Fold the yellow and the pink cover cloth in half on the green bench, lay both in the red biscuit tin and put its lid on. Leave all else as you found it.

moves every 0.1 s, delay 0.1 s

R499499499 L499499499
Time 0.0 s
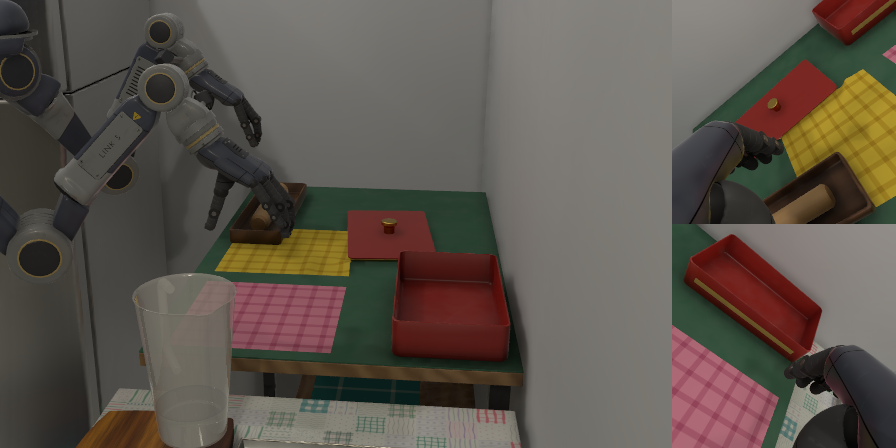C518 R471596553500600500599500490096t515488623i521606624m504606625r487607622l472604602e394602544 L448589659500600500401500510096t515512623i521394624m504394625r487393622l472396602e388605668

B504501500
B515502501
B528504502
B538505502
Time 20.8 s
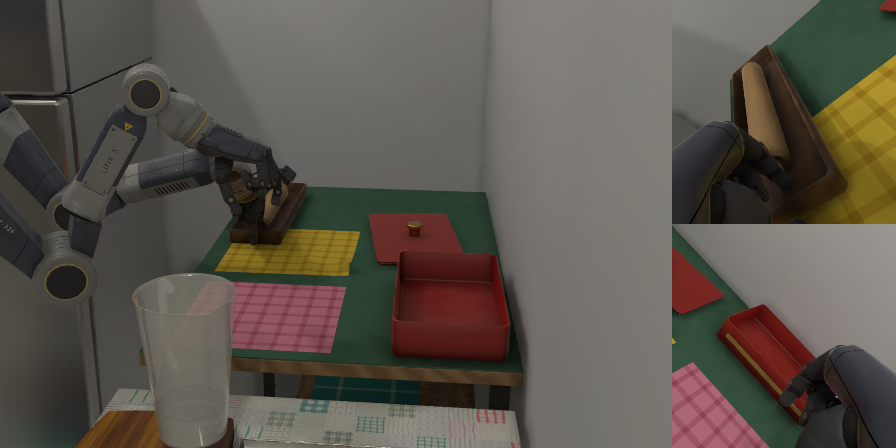C518 R473590561519598504596480521028t515517625i515577625m506544574r490540566l478539560e401612545 L463635650502599515489515402014t515474624i515432625m506457575r490460566l478461560e384613621

Lt500496500i500505500
Lt500496500
Lt500501500i500505500
Li500505500
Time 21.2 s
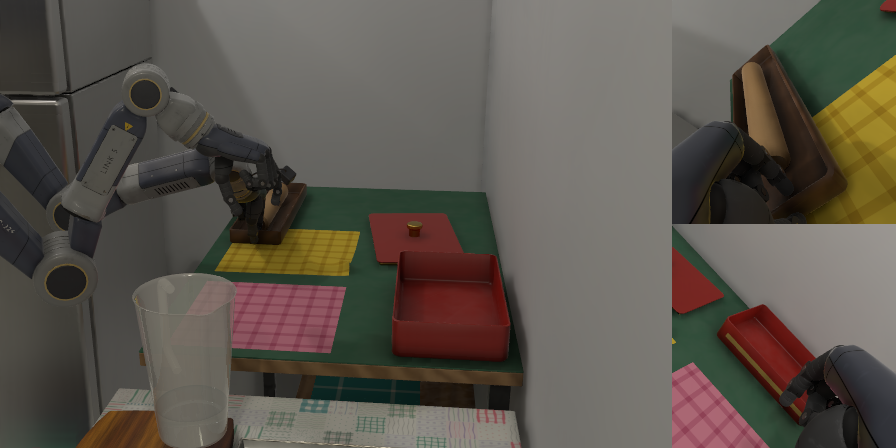C518 R473590561519598504596480521028t515517625i515577625m506544574r490540566l478539560e401612545 L463635650502599515489515402007t515469625i515438625m506457575r490460566l478461560e384613621

Li501505500
Li501505500
Li501505500
Li500505500
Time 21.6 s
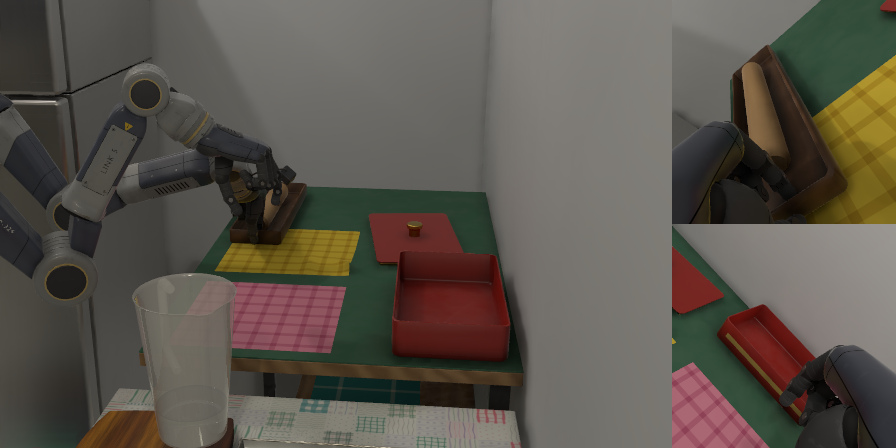C518 R473590561519598504596480521028t515517625i515577625m506544574r490540566l478539560e401612545 L463635650502599515489515402005t515471624i516444626m506457575r490460566l478461560e384613621

Lt500496499i500503499r500500499
Lt501488497i502510496m500500498r500500498l501500498
Lt500495500i500502499m500499500r499500500l501500500
Lt501495499i501504499m500500499
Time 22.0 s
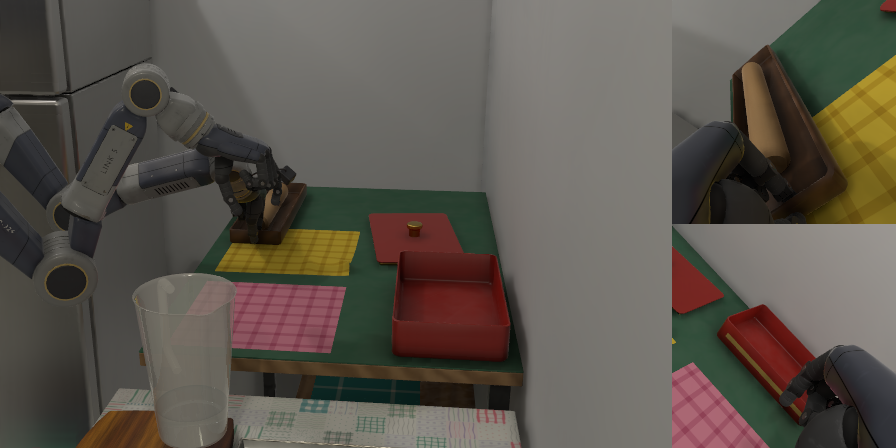C518 R473590561519598504596480521028t515517625i515577625m506544574r490540566l478539560e401612545 L463635650501599515489515402000t515468624i517452625m506457574r490460566l478461559e384613621

Lt501487496i502511495m500500498r500499498l500499498
Lt502479492i503519491m500500497r500500497l501500497
Li503519491m500500497l501500497
Li502519490m500500497r500500497l501500498
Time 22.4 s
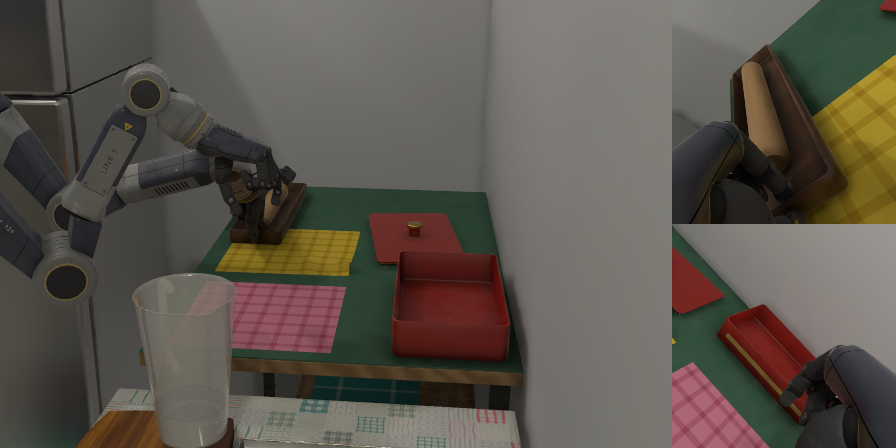C518 R473590561519598504596480521028t515517625i515577625m506544574r490540566l478539560e401612545 L463635650501599515489515402000t516467624i519452625m506456572r490459564l479460557e384613621

Lm500500497r500500497l500500498
Lm500500497l500500498
Lm500500497r500500497l500500498
hold
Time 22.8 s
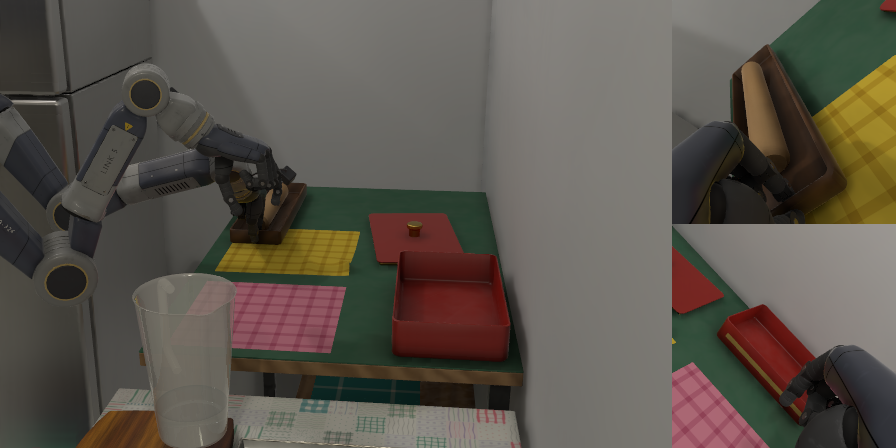C518 R473590561519598504596480521028t515517625i515577625m506544574r490540566l478539560e401612545 L463635650501599515489515402000t515467624i518452624m506456567r490460560l479461554e384613621

L499497502m500500497r500499497l500499498
L500494505
L501493512
L501495521i503519491m500499498r500499499l500499499
L502497527
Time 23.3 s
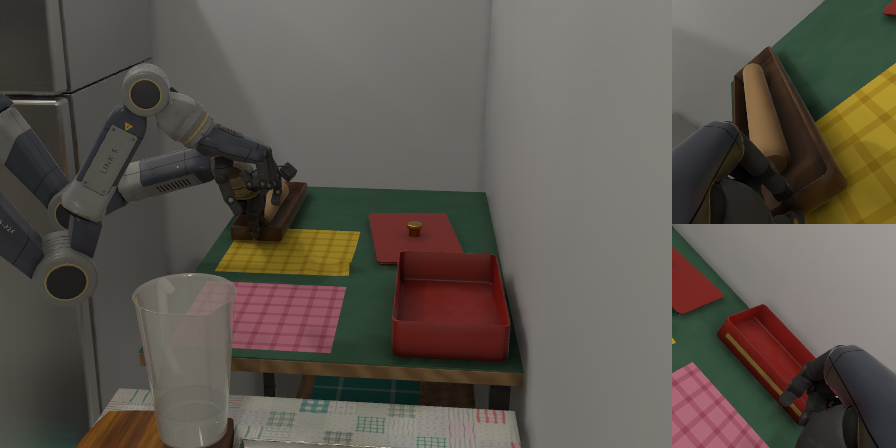C518 R473590561519598504596480521028t515517625i515577625m506544574r490540566l478539560e401612545 L463634652501599515489515402000t515467624i518453624m506456564r490459557l478460552e385612622

L503498531
L503499533r500499499l500499499
L503499533
L503498533
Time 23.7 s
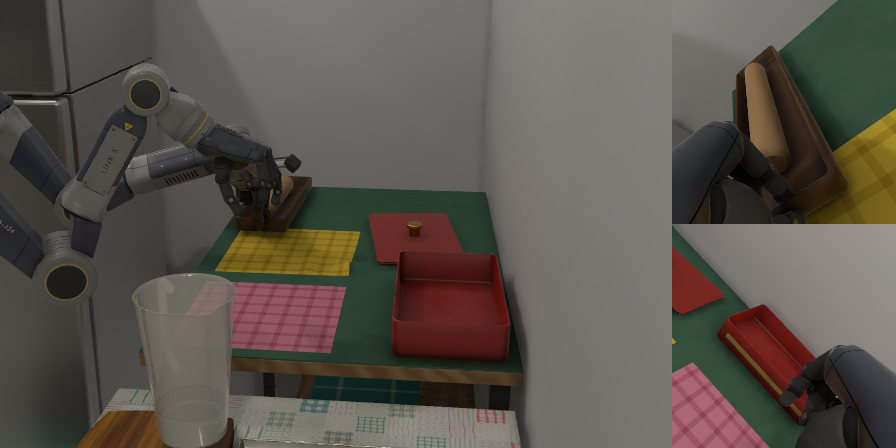C518 R473590561519598504596480521028t515517625i515577625m506544574r490540566l478539560e401612545 L465633666501599514489514402000t515467624i518453624m506455563r490458557l478459551e386611627

L503498533
L503499532
L503500530
L502502525
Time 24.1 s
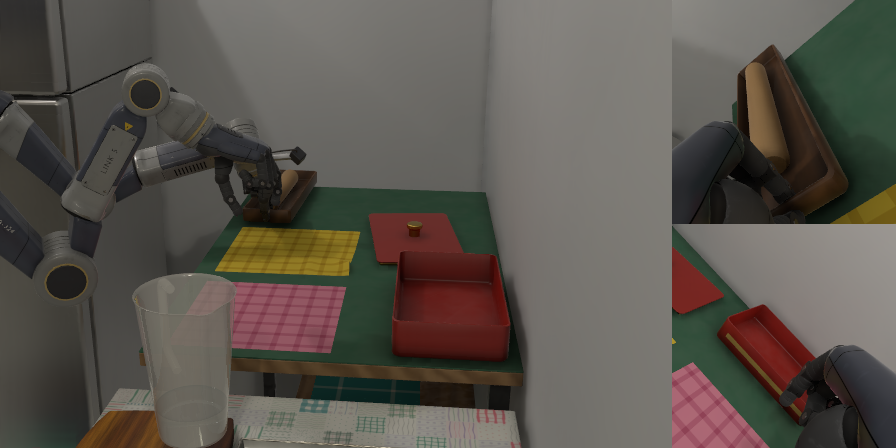C518 R473590561519598504596480521028t515517625i515577625m506544574r490540566l478539560e401612545 L466633680501599514489514402000t515467624i518453624m506455563r490458556l478458551e388609633

L501503517
L500503509
L499501503
Lt503480493r499499500
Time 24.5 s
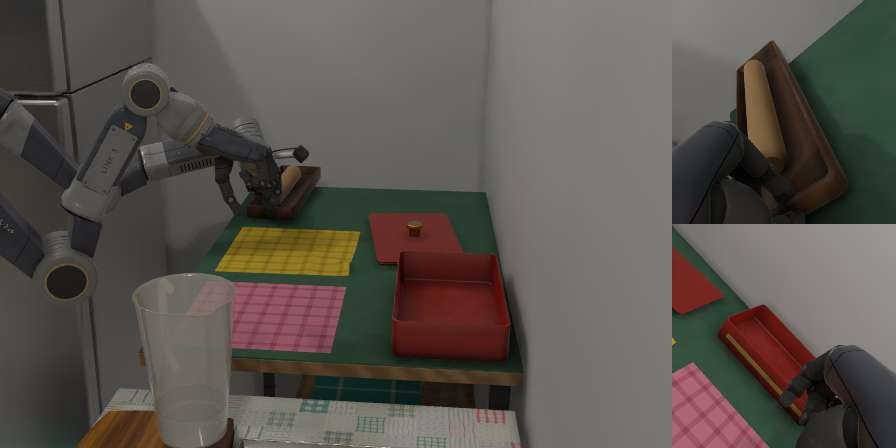C518 R473590561519598504596480521028t515517625i515577625m506544574r490540566l478539560e401612545 L467635689501599514489514402000t515467624i518453624m506455563r490458556l478458551e389607636

hold
hold
Lt501490497i501509496
Lt499500500i500499500r501501500
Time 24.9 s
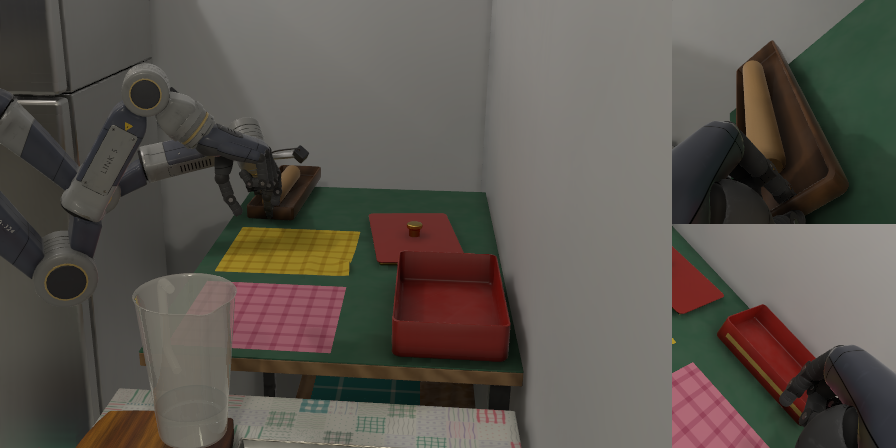C518 R473590561519598504596480521028t515517625i515577625m506544574r490540566l478539560e401612545 L467635689502599515489515402000t515467624i518453624m506455563r490457556l478458551e388607636

Lt500501500
Lt500502500i500498501
Lt501503500i500497501
Lt501507500i499489501m500501503r500501502l500501501
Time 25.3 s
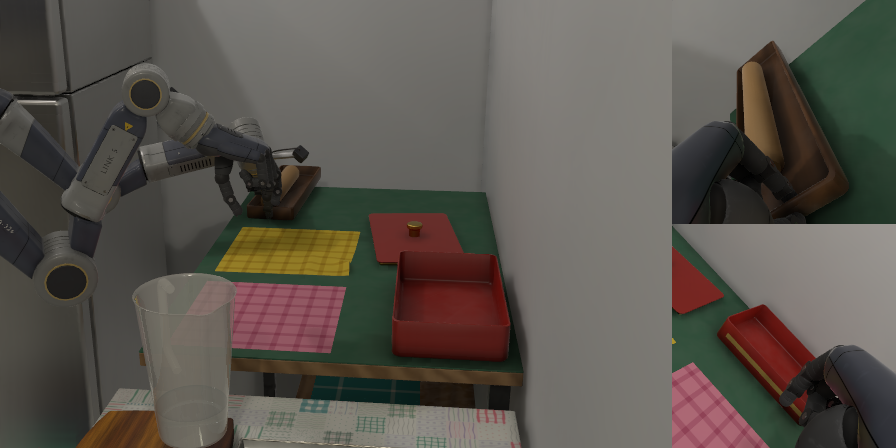C518 R473590561519598504596480521028t515517625i515577625m506544574r490540566l478539560e401612545 L467635689502599515489515402002t515470624i518451625m506455563r491458556l478458551e388607636

Lt500515500i498479500m500500506r500503503l501503503
Lt500518500i498475500m500500506r500501506l500501504
Lt500511500m500500507l500501503
Lt500502500r500500503l501501506
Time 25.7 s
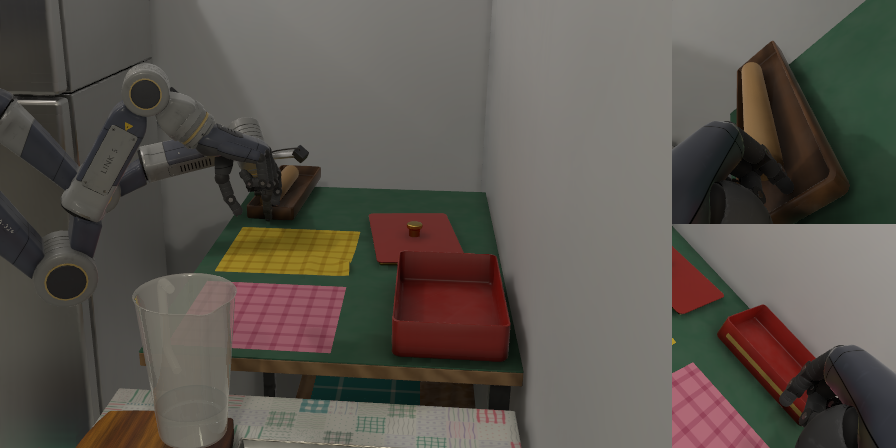C518 R473590561519598504596480521028t515517625i515577625m506544574r490540566l478539560e401612545 L467635689502599515489515402024t515483624i516432626m506456568r491460560l478460553e388607636

Lt500496500m500501504r499500502
Lr499500502
L499491500r500500502
L499478500m500500501r500500502
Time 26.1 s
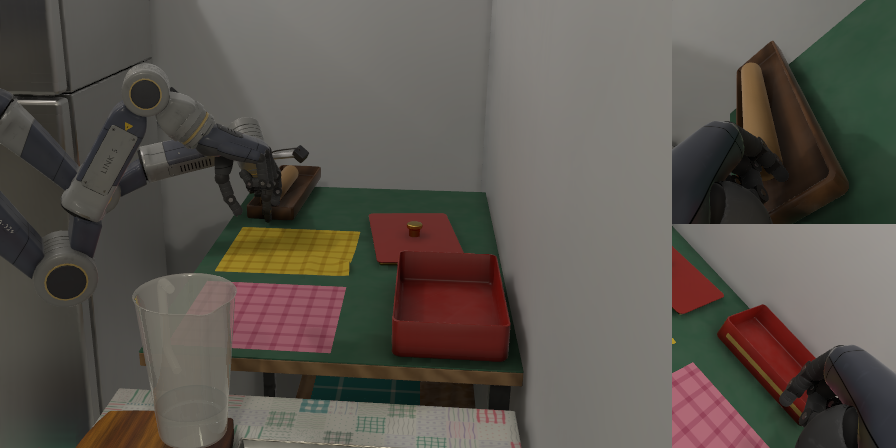C518 R473590561519598504596480521028t515517625i515577625m506544574r490540566l478539560e401612545 L467635689502599515489515402029t515484624i515423626m506457573r490460564l479461559e388607636

L499471497500502500500r500500502
L500473491499505500500
L501482485498510500500
L501491479497515500500
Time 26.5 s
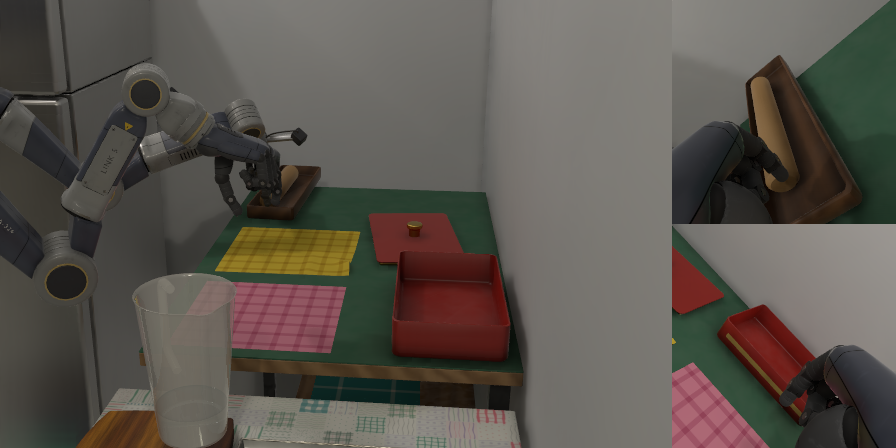C518 R473590561519598504596480521028t515517625i515577625m506544574r490540566l478539560e401612545 L468625687502599514485514402028t515483624i515423626m506457574r490460566l479461559e390605636

L501496475497517501500
L501498475497518501500
L502498475496518501500
L502499475496518501500
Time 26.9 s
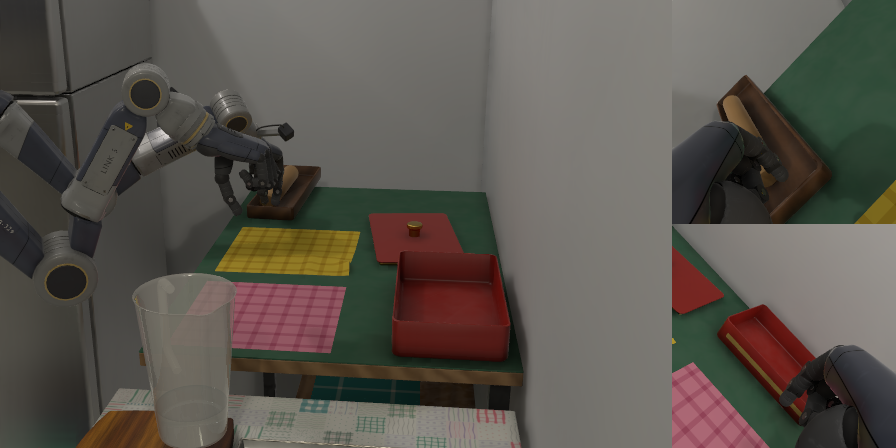C518 R473590561519598504596480521028t515517625i515577625m506544574r490540566l478539560e401612545 L469622677504600509461510408028t515483624i515423626m506457574r490460566l479461559e387609634

L502499475496518501500
L502499475497518502500
L502498475497517502500
L502498475497517502500
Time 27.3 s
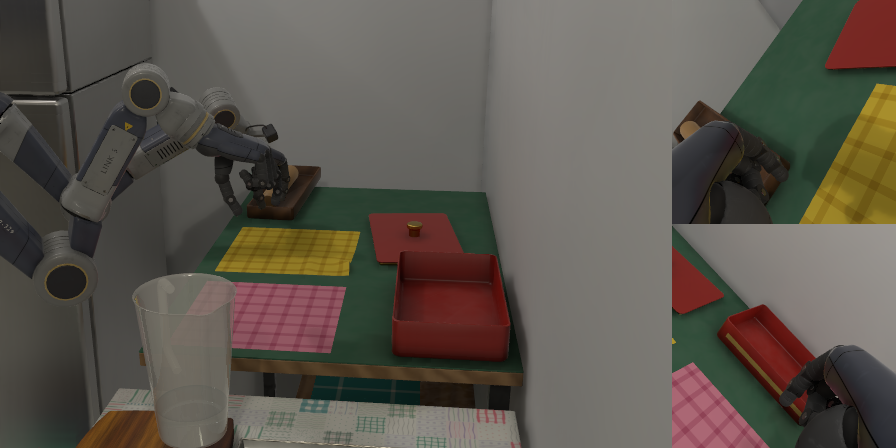C518 R473590561519598504596480521028t515517625i515577625m506544574r490540566l478539560e401612545 L470622666503600502437504422028t515483624i515423626m506457574r490460566l479461559e385612632

L502499475497518502500
L502499475497518502500
L502500474497518503500
L502499474497518503500
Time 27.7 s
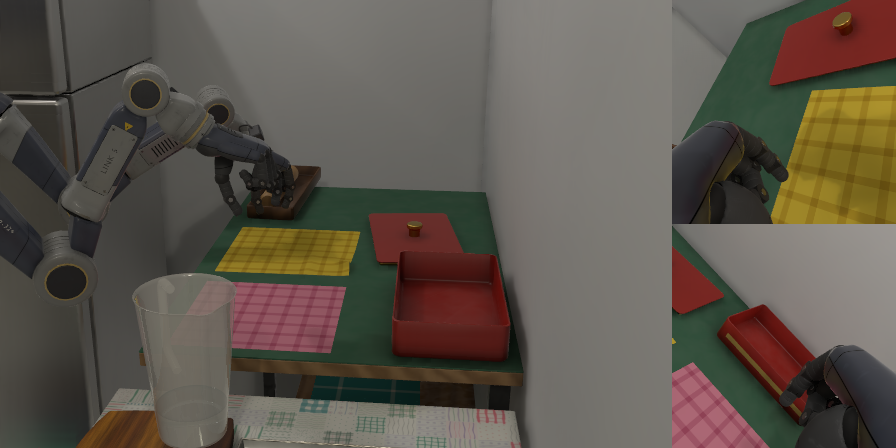C518 R473590561519598504596480521028t515517625i515577625m506544574r490540566l478539560e401612545 L471622655500600497419498442028t515483624i515423626m506457574r490460566l479461559e385612631

L502499475498518503500
L503499475498518503500
L503499475498517503500
L502499474498517503500
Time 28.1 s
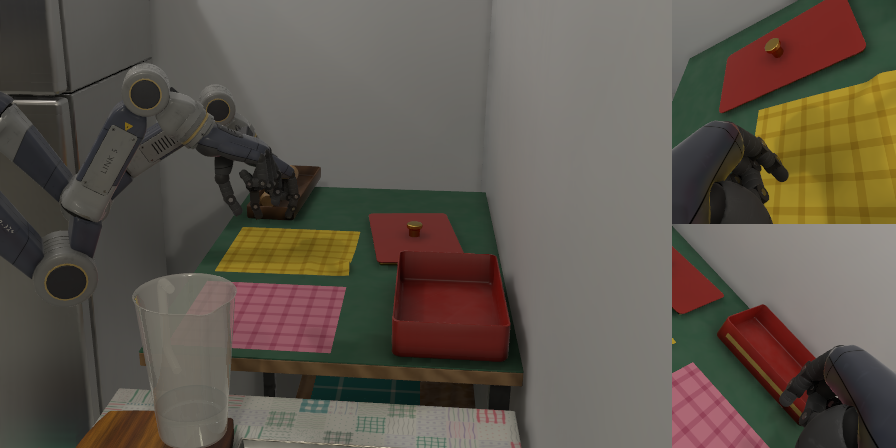C518 R473590561519598504596480521028t515517625i515577625m506544574r490540566l478539560e401612545 L473622643494600495406492467028t515483624i515423626m506457574r490460566l479461559e386610630

L502499474499518503500
L502499474499518503500
L501500480499514503500
hold
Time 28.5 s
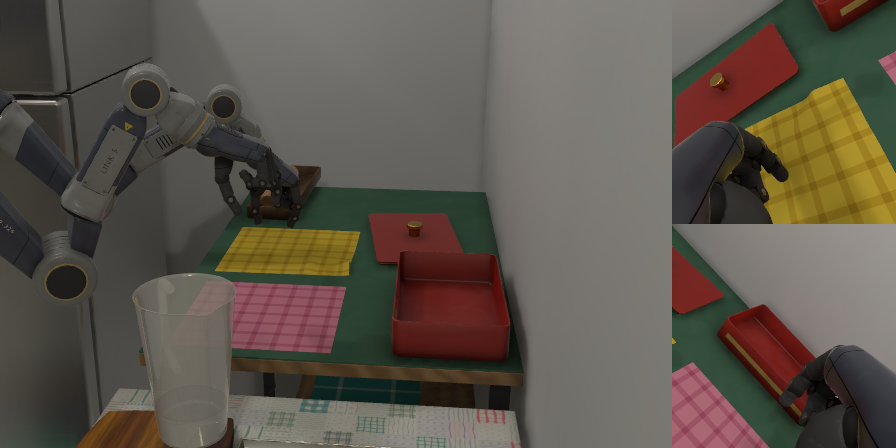C518 R473590561519598504596480521028t515517625i515577625m506544574r490540566l478539560e401612545 L474622632487599496401487494028t515483624i515423626m506457574r490460566l479461559e389608629

L500499498
L499499500
hold
B497501496
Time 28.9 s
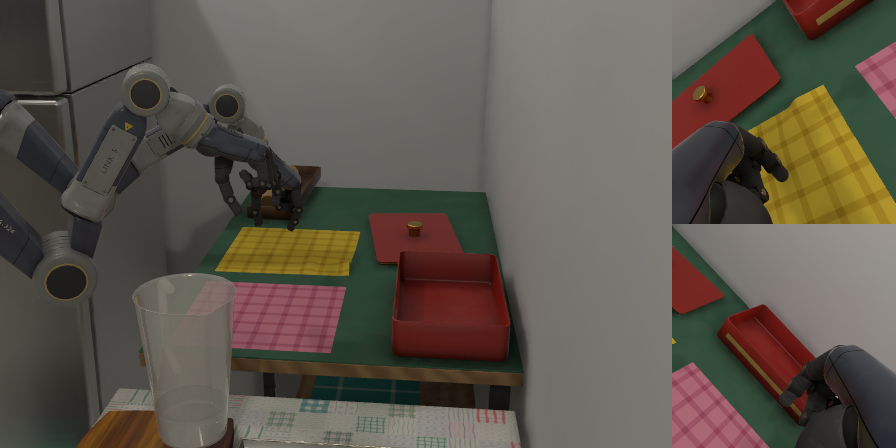C518 R473590561519598504596480521028t515517625i515577625m506544574r490540566l478539560e401612545 L474622630486599496401486499028t515483624i515423626m506457574r490460566l479461559e390607629

B487506485
B473512470
R494496500 B460518456
B452522447
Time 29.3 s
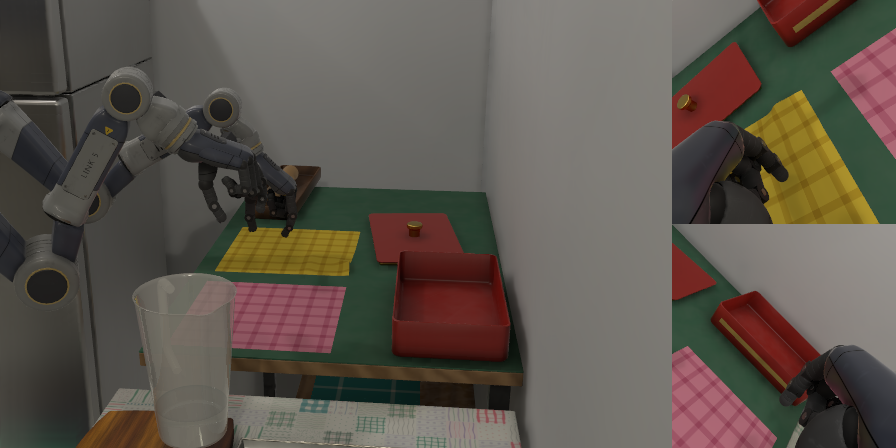C518 R464591553519598503597481514028t515517625i515577625m506544574r490540566l478539560e394612543 L470622621485599497401485506028t515483624i515423626m506457574r490460566l479461559e386607627

B449524444
B451523445
B457520450
B466515461
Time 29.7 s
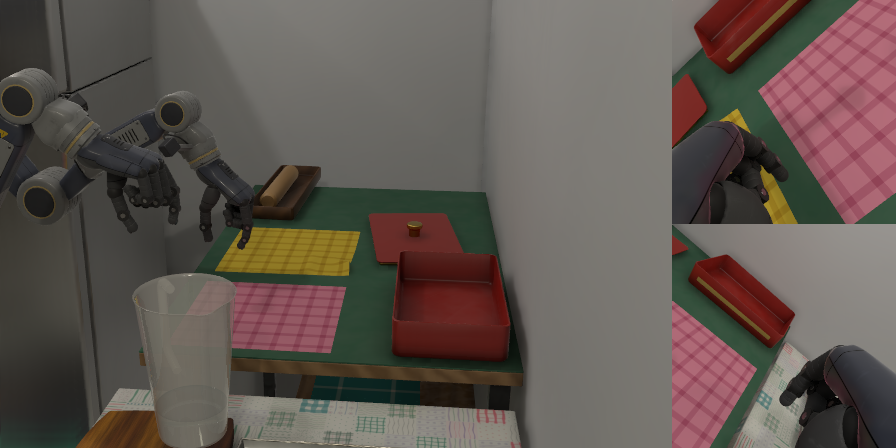C518 R435590536520598499598480498028t515517625i515577625m506544574r490540566l478539560e365612538 L452621603486599499404486522028t515483624i515423626m506457574r490460566l479461559e372607622

B478510476
B492504490
hold
hold
